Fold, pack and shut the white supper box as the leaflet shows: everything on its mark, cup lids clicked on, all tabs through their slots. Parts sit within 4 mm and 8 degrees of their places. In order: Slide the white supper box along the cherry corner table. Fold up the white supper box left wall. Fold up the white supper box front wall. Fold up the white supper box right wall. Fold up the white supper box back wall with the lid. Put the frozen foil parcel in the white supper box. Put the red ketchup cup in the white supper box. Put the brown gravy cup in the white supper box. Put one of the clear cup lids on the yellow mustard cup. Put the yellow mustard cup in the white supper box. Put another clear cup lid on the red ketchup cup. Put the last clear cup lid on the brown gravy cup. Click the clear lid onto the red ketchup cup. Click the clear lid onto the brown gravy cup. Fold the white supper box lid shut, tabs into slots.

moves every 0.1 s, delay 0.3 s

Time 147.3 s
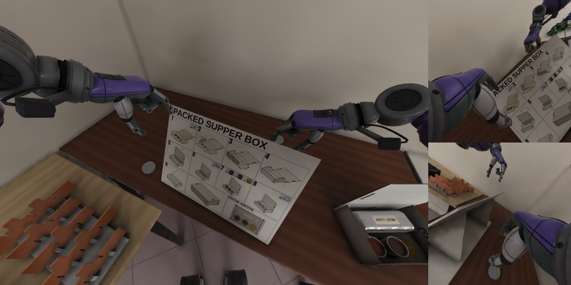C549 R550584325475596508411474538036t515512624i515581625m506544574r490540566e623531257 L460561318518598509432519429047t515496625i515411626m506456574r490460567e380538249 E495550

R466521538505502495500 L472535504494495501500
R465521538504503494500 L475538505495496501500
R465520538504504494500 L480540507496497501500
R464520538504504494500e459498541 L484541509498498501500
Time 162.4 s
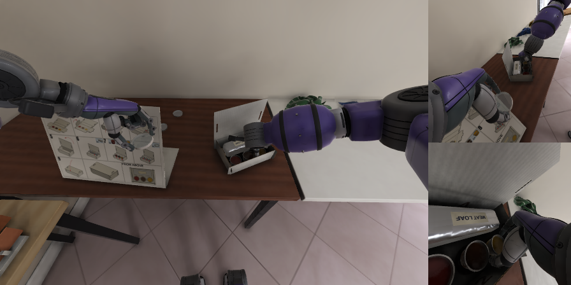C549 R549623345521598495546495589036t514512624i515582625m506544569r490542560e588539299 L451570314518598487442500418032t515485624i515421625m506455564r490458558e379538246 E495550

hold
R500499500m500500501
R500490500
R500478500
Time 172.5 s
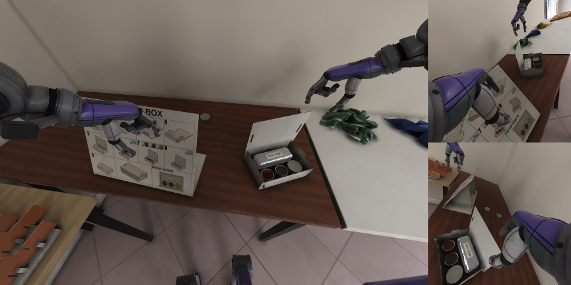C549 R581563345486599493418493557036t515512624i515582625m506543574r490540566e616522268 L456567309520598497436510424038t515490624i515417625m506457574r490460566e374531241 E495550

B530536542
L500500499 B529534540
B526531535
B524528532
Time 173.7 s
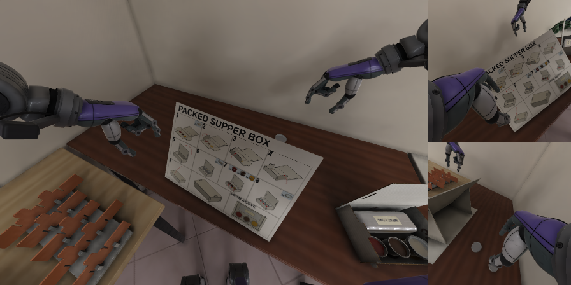C550 R581563345487599492418493557036t515512624i515582625m506543574r490540566e620522265 L456567309520598496436511424038t515490624i515417625m506457574r490460566e377531241 E495550

hold
hold
hold
R495511501500498500500t500498500i500502500
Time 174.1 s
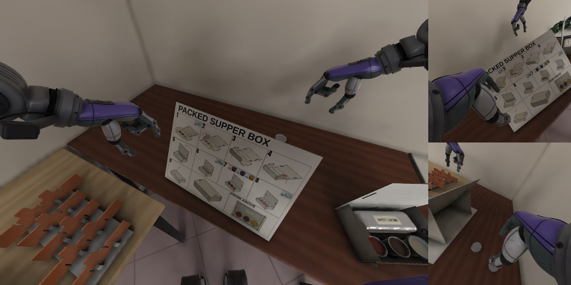C549 R581563345487599493418493557036t515512624i515582625m506543574r490540566e620522265 L456567309520598496436510424038t515490624i515417625m506457574r490460566e377531241 E495550

R488523502499495500500t500494500i500506500
R482534504498493499500t500494500
R478542505498492499500
R476546505498491499500
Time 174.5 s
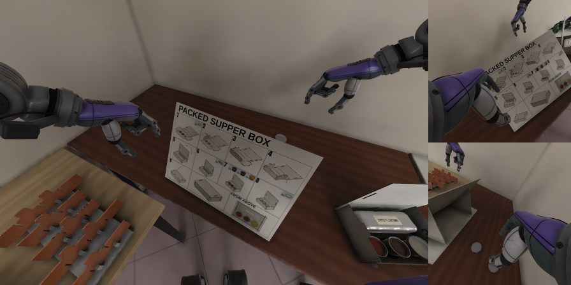C549 R579567345487599492417493555037t515511624i515583625m506543574r490540566e619523267 L456567309520598497436511424038t515490624i515417625m506457574r490460566e377531241 E495550

R476546504498491498500e485509525
R475547504498491498500e483511525
R477545505499492499500e482515524
R476546505499493499500e480518524
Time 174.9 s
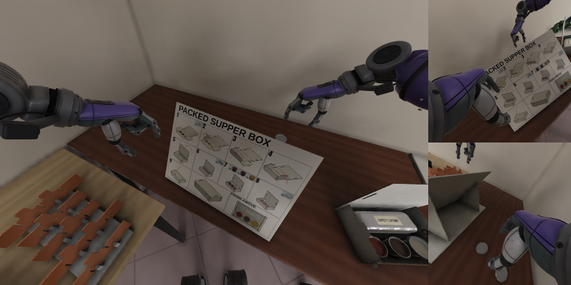C549 R570585347490599487410497544045t515506624i515588625m506543574r490540566e613527277 L456567309520598497436510424038t515490624i515417625m506457574r490460566e377531241 E495550

R477543504500494499500e481518520
R480536503500495499500
R487524502500497499500
R493512501
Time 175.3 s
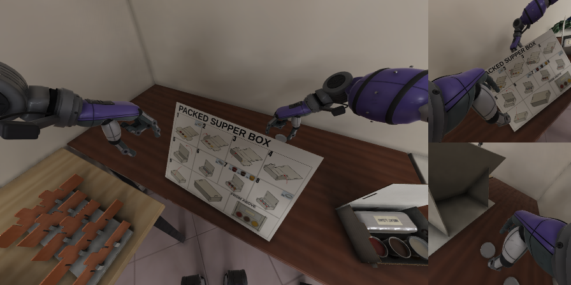C549 R559605348494598483406499533045t515506624i515588625m506543574r490540566e604534287 L456567309520598497436510424038t515490624i515417625m506457574r490460566e377531241 E495550

hold
hold
hold
hold
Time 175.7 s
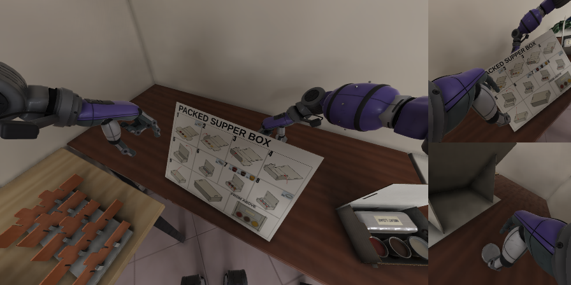C549 R554614349495598483404500529045t515506624i515588625m506543574r490540566e601537289 L456567309520598497436510424038t515490624i515417625m506457574r490460566e377531241 E495550

R501508500
R501517500
R500524500500499501500
R500527500
R501524500501500500500
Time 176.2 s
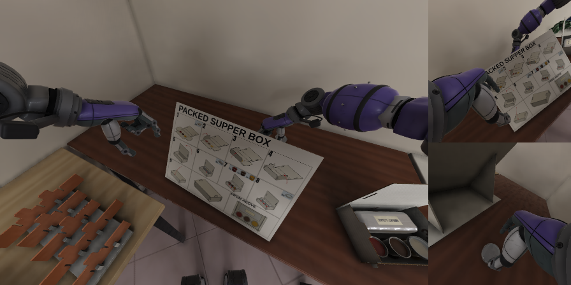C549 R554616349495598483404500530045t515506624i515588625m506543574r490540566e600540290 L456567309520598497436511424038t515490624i515417625m506457574r490460566e377531241 E495550

R500515500
R500508500
R500502500
hold
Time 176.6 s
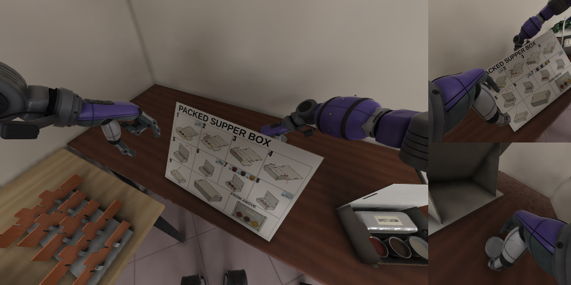C549 R554626349495598483404500529045t515506624i515588625m506543574r490540566e597546291 L456567309520598496436510424038t515490624i515417625m506457574r490460566e377531241 E495550

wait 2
Rt499507500i500494500
Rt500513500i501489500
Rt500508500i500492500
Rt500507500i500497500m500500499r500500499
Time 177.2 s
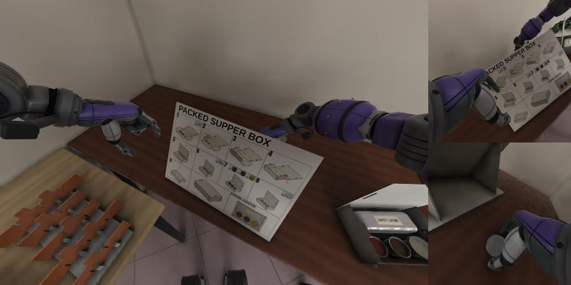C549 R554627349495599484404500529045t515505624i515588625m506543574r490540566e597546291 L456567309520598497436510424038t515490624i515417625m506457574r490460566e377531241 E495550

Rt500508500i500495500m500500497r500500497
hold
R500498500t500509499i501494499m500500497r500500497
R500492500t500510499i501494499m500500497r500500497e502492500
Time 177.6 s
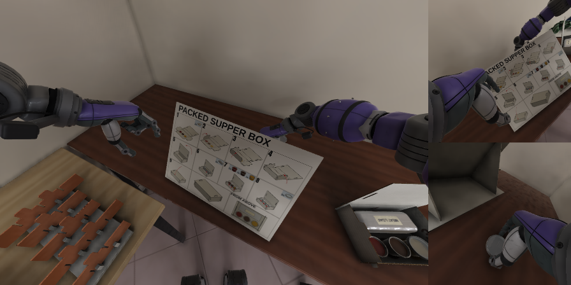C549 R555627349495599484404500529035t515512624i515579625m506543574r490540565e597546291 L456567309520598497436510424038t515490624i515417625m506457574r490460566e377531241 E495550

R505484496500501500500i501493499m500500497
R514478488499504500500m500500497r500500497
R523477478499506501500m500500497
R529479469499507501500m500500497r500501498
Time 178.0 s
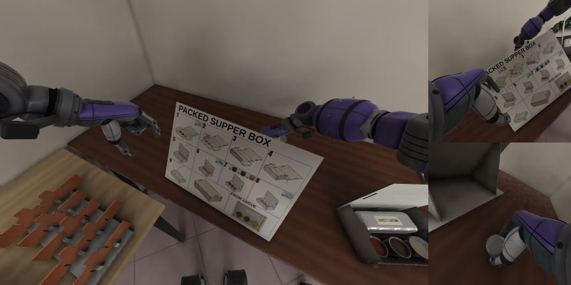C549 R555625349495599484404500529032t515514624i515579625m506544570r490541561e599543290 L456567309520598497436511424038t515490624i515417625m506457574r490460566e377531241 E495550

R531479462499508501500
R527479460499508501500m500501498r500501499
R523479458498507500500
R521479458498507500500
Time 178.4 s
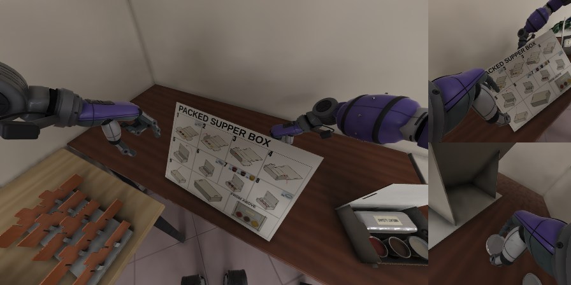C549 R565616338493598484407500538032t515514624i515579625m506544566r490541558e614536274 L456567309520598496436511424038t515490624i515417625m506457574r490460566e377531241 E495550

R518479457499506501500
R515479454499506501500
R512479453498505501500
R510479453498504501500e504500443 Le500501500
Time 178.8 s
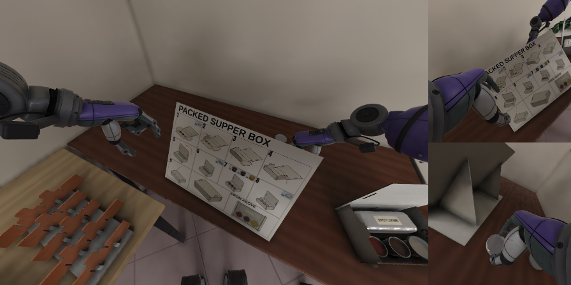C549 R576606320491598484412500548032t515514624i515579625m506545564r490542558e625531251 L456567309520598496436511424038t515490624i515417625m506457574r490460566e377531241 E495550

R509481453498504501500
R508483452498504502500t502507499r500501499
R508485450497503501500
R510488450497503501500e485499445
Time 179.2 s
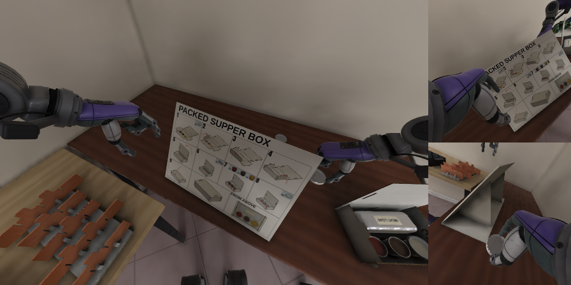C549 R581597299488598483416499555032t515514624i515579625m506545564r490542558e627530225 L456567309520598496436511424038t515490624i515417625m506457574r490460566e377531241 E495550

R515495452498503502500e481500448
R522503454498504502500e479498454
R530512462498504501500e482499466
R538520472498504501500e489503482
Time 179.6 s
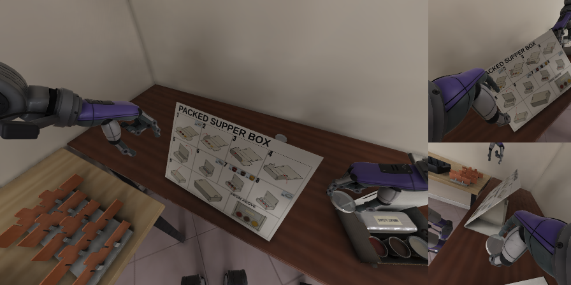C549 R585591278486597482420500560032t516514624i515579625m506545564r490543557e621529201 L456567309520598496436511424038t515490624i515417625m506457574r490460566e377531241 E495550

R542525482498504501500e497506496
R544527491498505501500e503508505
R539524496499504500500t499507500e506510511
R530519500499503500500
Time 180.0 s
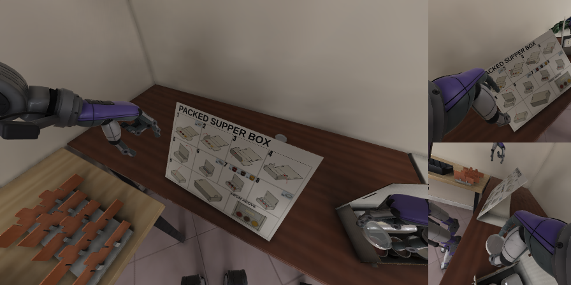C549 R599597263483597481424499565032t516514624i515579625m506545564r490543557e615530191 L456567309520598496436511424038t515490624i515417625m506457574r490460566e377531241 E495550

R518512501499502499500
R509505501
hold
hold
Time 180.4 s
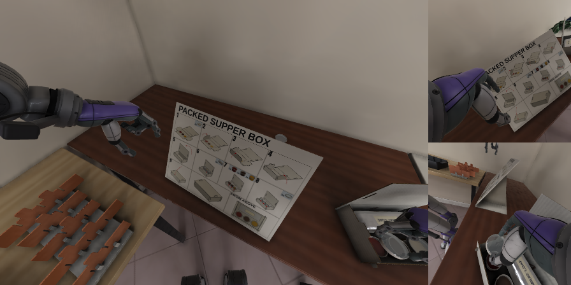C549 R614606261480596480428499569033t515514624i515579625m506545564r490543557e617534195 L456567309520598497436510424038t515490624i515417625m506457574r490460566e377531241 E495550

hold
hold
R500512500
R501523501
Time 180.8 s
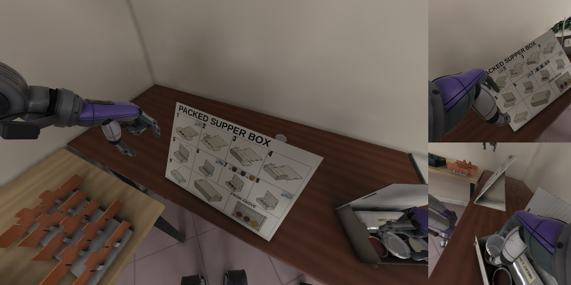C549 R615607262481596480428500569033t515514625i515579625m506545564r490543557e617534195 L456567309520598497436510424038t515490624i515417625m506457574r490460566e377531241 E495550

R502527502t501508499
R501526501
R500520500
R500512499
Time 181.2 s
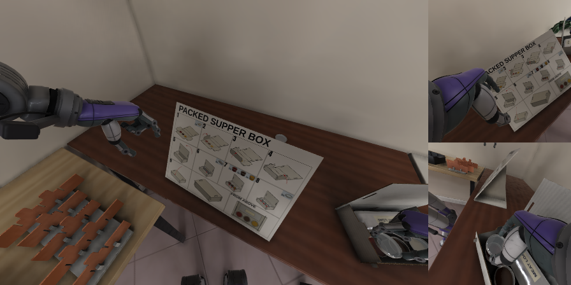C549 R615615262481596480428500569032t515514625i515579625m506545564r490543557e619536198 L456567309520598497436510424038t515490624i515417625m506457574r490460566e377531241 E495550

R500505500
hold
hold
Rt500506500i500494500
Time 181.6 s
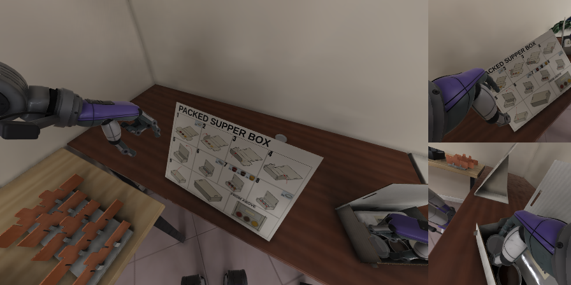C549 R615621262481596480428500569032t516514624i516578625m506545564r490543557e619538200 L456567309520598497436511424038t515490624i515417625m506457574r490460566e377531241 E495550

Rt500502500i500498500
Rt500499500i500501500
Rt500499500i500501500
Rt500498500i500502500
Rt500498500i500502500
Rt500497500i500503500
Rm500499503r500499503
Rm500500506r500499505
Rt499500500m500500506r500499505
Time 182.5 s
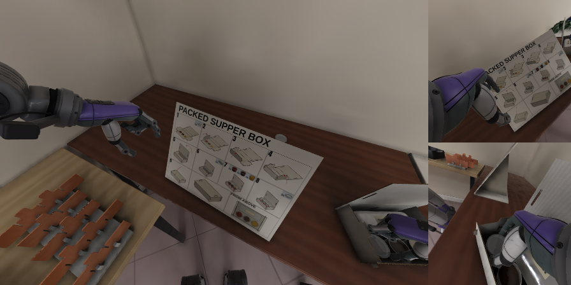C549 R615621262481596480428500569037t516511624i515582625m506545564r490543557e619538200 L456567309520598496436510424038t515490624i515417625m506457574r490460566e377531241 E495550

R500500499m500500506r500499505
Rr500499504
R501498500m500500503r500499503
R501489500
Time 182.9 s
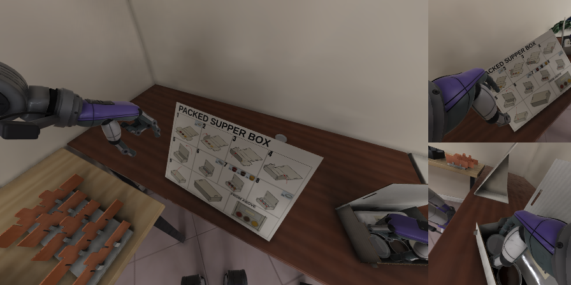C549 R615621262481596480428500569039t515510624i515583625m506544571r490541563e619538200 L456567309520598497436510424038t515490624i515417625m506457574r490460566e377531241 E495550

R499478500m500500501r500500501
R495465499501499500500
R489458499503499498500e490489480
R473464502507497494500
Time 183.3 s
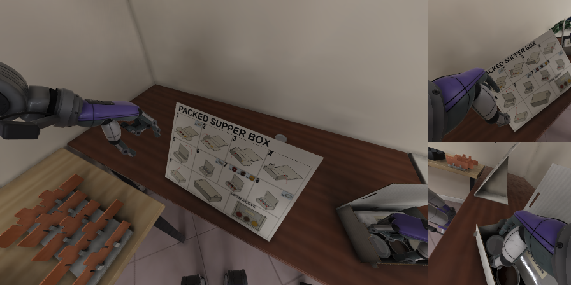C549 R615616262481596480428500569039t515510624i515583625m506544574r490540565e619536198 L456567309520598496436510424038t515490624i515417625m506457574r490460566e377531241 E495550

R457473507510495490500
R452479516511496490500
R456483527510497492500
R465488538508499494500e512501518
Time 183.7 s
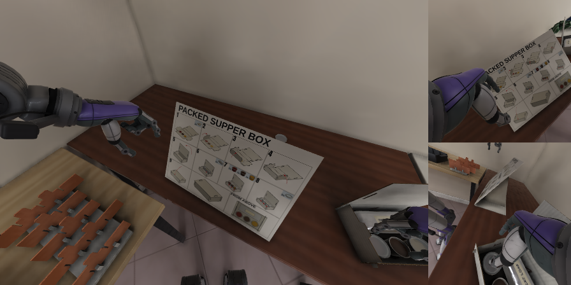C549 R605601263491599489425501566039t515510624i515583625m506544574r490541566e613531188 L456567309520598496436510424038t515490624i515417625m506457574r490460566e377531241 E495550

R473492546506500496500
R482497550503502498500
R488501553501504499500
R492503557500505500500
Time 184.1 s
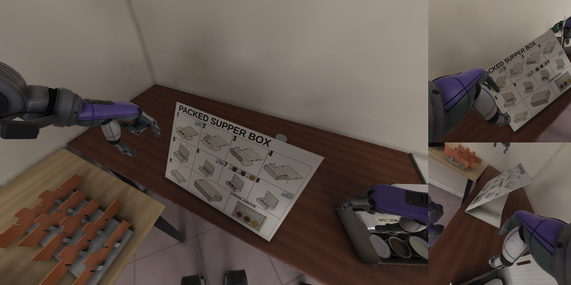C549 R589595279502600501423501564039t515510624i515583625m506544574r490541566e618529195 L456567309520598496436510424038t515490624i515417625m506457574r490460566e377531241 E495550

R496505556499505501500e515505558
R498507556499505502500
R500509556499505502500
R501511556498506502500
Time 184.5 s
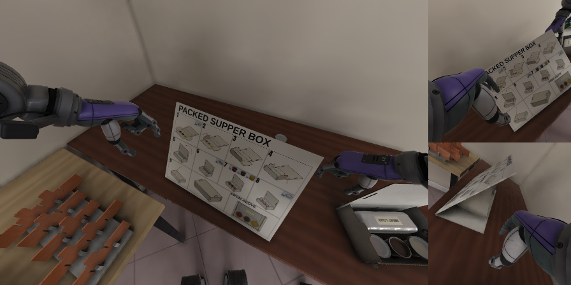C549 R585596302502600500427502569039t515510624i515583625m506544574r490541566e626530220 L456567309520598497436510424038t515490624i515417625m506457574r490460566e377531241 E495550

R502512556498506502500
R502513555498506502500
R501514555499506502500
R500515555499506503500
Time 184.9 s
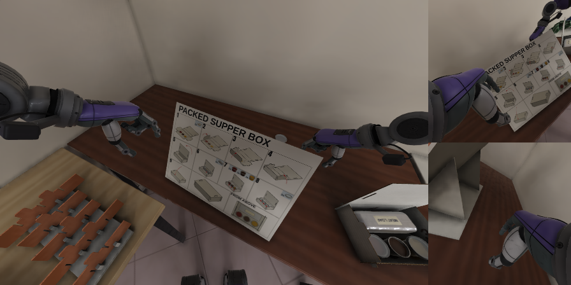C549 R584601326498600496433502574039t515510624i515583625m506544574r490541566e626530245 L456567309520598497436510424038t515490624i515417625m506457574r490460566e377531241 E495550

R499516555499506503500e478506551
R498516553500506502500
R497516552500506501500
R496516541500505500500
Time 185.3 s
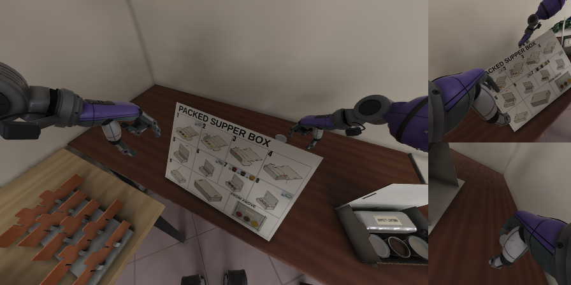C549 R583607350493600493439501580039t515510624i515583625m506544574r490541566e618532268 L456567309520598497436510424038t515490624i515417625m506457574r490460566e377531241 E495550

R497513529501503500500
R499507515
hold
hold
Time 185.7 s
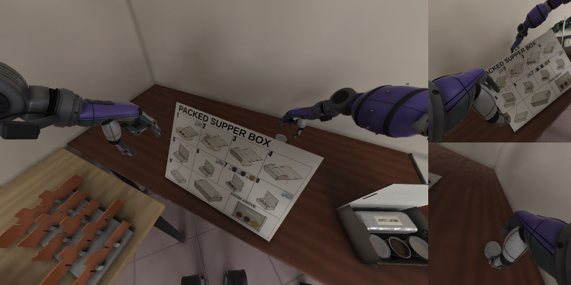C549 R581613367491599493445500583039t515510624i515583625m506544574r490541566e607538284 L456567309520598497436510424038t515490624i515417625m506457574r490460566e377531241 E495550

hold
hold
R501508500t500497500i500503500
R501517500t500495500i500505500
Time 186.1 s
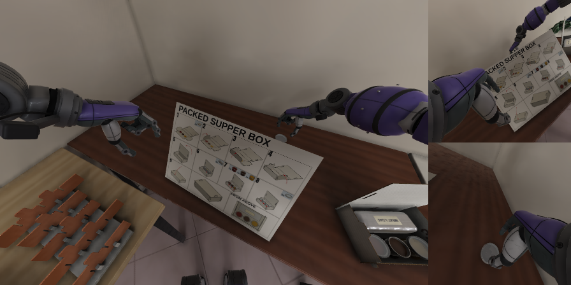C549 R580614369491599494445500584039t515510624i515583625m506544574r490541566e606539285 L456567309520598497436511424038t515490624i515417625m506457574r490460566e377531241 E495550

R501524500
R501528500
R501523500
R501516500e494506502
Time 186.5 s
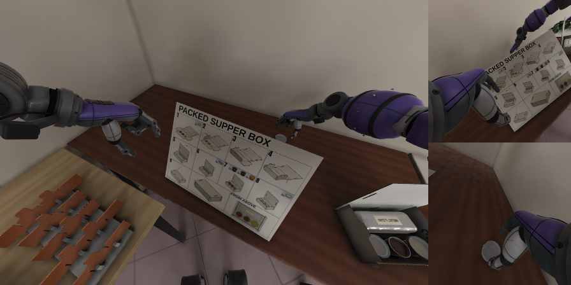C549 R581620369491599494445500584045t515506624i515587625m506544574r490541566e604543286 L456567309520598497436510424038t515490624i515417625m506457574r490460566e377531241 E495550

R500508500
hold
hold
hold
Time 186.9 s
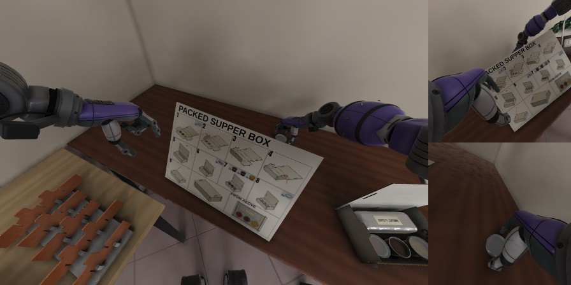C549 R581627369491599494445500584046t515505624i515588625m506544574r490541566e601547287 L456567309520598497436510424038t515490624i515417625m506457574r490460566e377531241 E495550

hold
Rt501506500i500494500
Rt501511500i500488500
Rt501512500i500488500
Rt500510500i500495500
R500501500t500499500
Rt500503500i500495500m500500499r500500499
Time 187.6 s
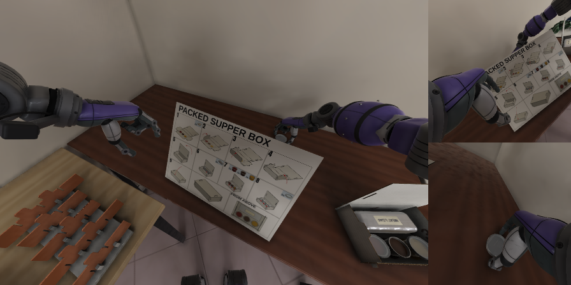C549 R581627369491599494445500584036t515511624i515580625m506544574r490541566e601547287 L456567309520598497436511424038t515490624i515417625m506457574r490460566e377531241 E495550

Rt500505499i500492499m500500497r500500497
Rt500507499i501491499
R500497500t500508499m500500497r500500497
R500490500i501492499m500500497r500500497
R500477500m500500497
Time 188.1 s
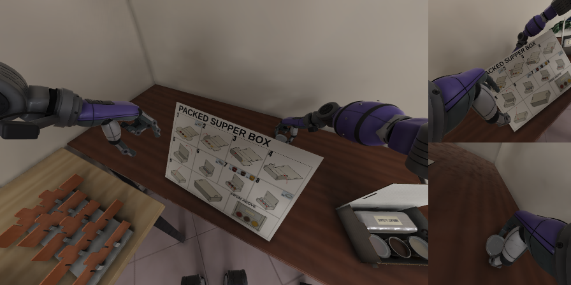C549 R581627369491599494445500584034t515512624i515577625m506544572r490541564e601547287 L456567309520598496436510424038t515490624i515417625m506457574r490460566e377531241 E495550

R499463498m500500497r500500497
R493454494500498500500
R486452487500495500500m500500497r500501498e517470486
R480455480500492500500e516473484
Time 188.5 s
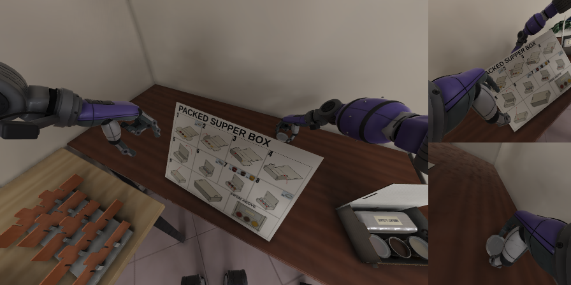C549 R581620369491599494445500584033t515512624i515577625m506544569r490541561e605541285 L456567309520598496436510424038t515490624i515417625m506457574r490460566e377531241 E495550

R475456476500490500500e514478484
R472458474499490500500m500501499r500501499e512482483
R472460473499490500500e509485487
R472460474499489501500e507486488
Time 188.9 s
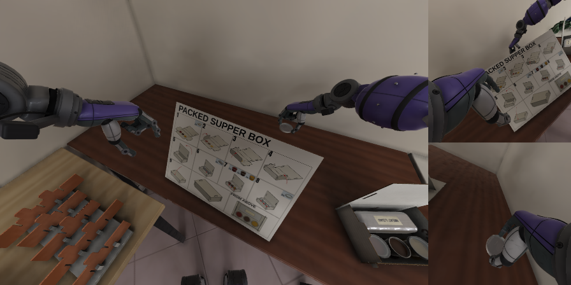C549 R574600362492600494438499579033t515512624i515577625m506544565r490542558e612529278 L456567309520598496436510424038t515490624i515417625m506457574r490460566e377531241 E495550

R472460474499489501500
R471459474499489501500
R472460473499489500500
R475464476499490500500
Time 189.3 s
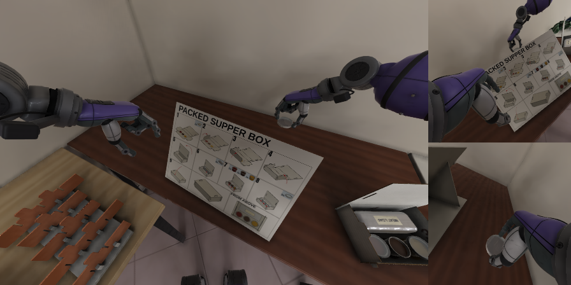C549 R562583351493600493427499568034t515512624i515577625m506545565r490542557e616524272 L456567309520598497436511424038t515490624i515417625m506457574r490460566e377531241 E495550

R480472482499493500500
R487482489500495501500
hold
R499498499
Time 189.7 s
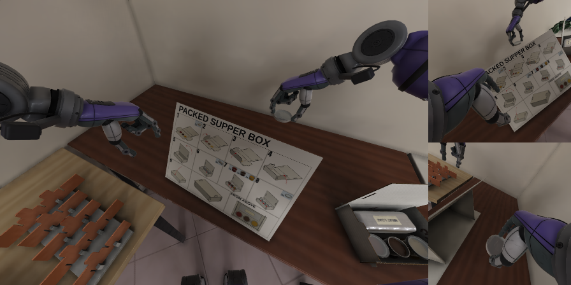C549 R551567340494600492418500557034t515512624i515577625m506545565r490542557e616520271 L456567309520598496436510424038t515490624i515417625m506457574r490460566e377531241 E495550

R500500500499500500500
hold
hold
B498498498
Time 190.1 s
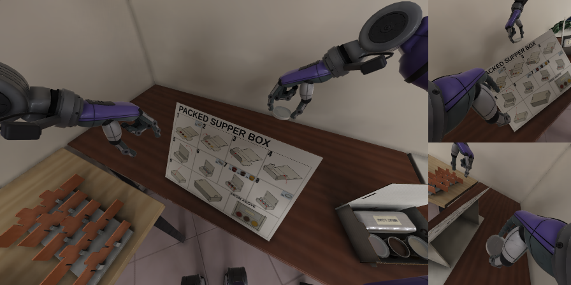C549 R549564338494599492416499554034t515512624i515577625m506545565r490542557e616520271 L456567309520598496436510424038t515490624i515417625m506457574r490460566e377531241 E495550

B494494491
B489488482
B483483473
B477477464
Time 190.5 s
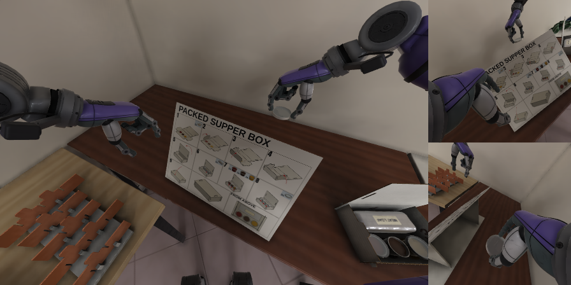C550 R549564338494599491416500554034t515512624i515577625m506545565r490542557e618520269 L456568309520598496436511424038t515490624i515417625m506457574r490460566e378531241 E495550

B473473458
B469470453
B467468450
B465467447
